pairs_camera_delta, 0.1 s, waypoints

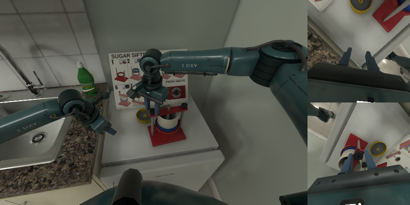R -5 30 533, 0 73 69, -83 -38 40, 34. L -184 109 549, 25 52 82, 70 49 -52, 42. Base. Head -8 43. Camera 1428, 0 -73 -68

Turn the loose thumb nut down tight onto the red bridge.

R: position x=+0 y=+0 z=+0 rotation rx=+0.0 ry=-18.6 rz=-17.4 | L: position x=+0 y=+0 z=+0 rotation rx=+0.1 ry=+0.2 rz=+0.6 | base forward=+1 left=-1 turn_left=+0.0 | head pan=-0.5 tilt=-0.2
